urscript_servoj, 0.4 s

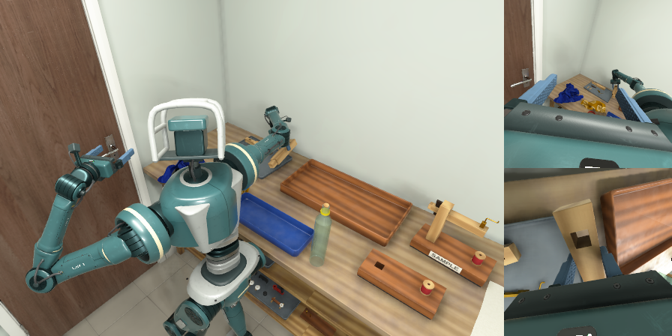R joints 12 83 -15 45 -110 103 48, 187 -752 932, -45 1 -89, -89 3 45, 44. L joints 55 45 2 143 -83 67 25, 303 103 1326, 41 -91 -7, -91 -41 6, 110. Torso joints 418. Base. Camera -627 519 1944, 51 -61 -61, -78 -63 -1
servoj([0.2025, 1.4519, -0.2618, 0.7870, -1.9266, 1.7982, 0.8323]) # right
rq_move(154) # right
servoj([0.9611, 0.7784, 0.0348, 2.4925, -1.4499, 1.1757, 0.4414]) # left
rq_move(0) # left
set_torso([0.418])
set_base([0.000, 0.000, 0.0000])

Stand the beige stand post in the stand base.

servoj([-0.1201, 1.7240, -0.5432, 0.9713, -1.5257, 1.6777, 1.0060]) # right
rq_move(177) # right
servoj([0.9603, 0.7786, 0.0362, 2.4931, -1.4491, 1.1758, 0.4414]) # left
set_base([0.000, 0.000, -0.0001])
